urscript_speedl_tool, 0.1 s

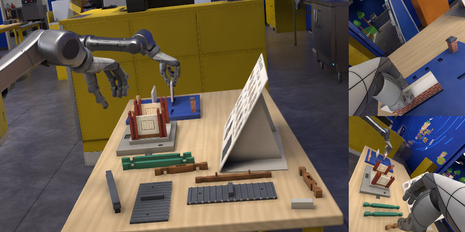R -206 296 1286, 15 96 23, 53 -28 80, 40, tips 14 23 134, 25 79 135, 6 79 136, -11 80 131. L -59 452 2114, 0 100 0, -100 0 4, 0, tips 17 -40 134, 18 -58 136, 7 -47 73, -11 -44 64. Base. Camera 536, -3 27 96, 99 11 0

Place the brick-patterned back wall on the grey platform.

speedl(in_tool([0.000, 0.000, 0.000, 0.00, 0.00, 0.00]), a=5) # right
rq_move(158) # right
set_thumb([0.000, 0.000, 0.000]) # right
set_index([0.000, 0.000, 0.000]) # right
set_middle([0.000, 0.000, 0.000]) # right
set_ring([0.000, 0.000, 0.000]) # right
speedl(in_tool([0.001, 0.001, -0.005, 0.00, 0.00, 0.00]), a=5) # left
rq_move(255) # left
set_thumb([0.000, 0.000, 0.000]) # left
set_index([0.000, 0.000, 0.000]) # left
set_middle([0.000, 0.000, 0.000]) # left
set_ring([0.000, -0.004, -0.009]) # left
set_base([0.000, 0.000, 0.00])
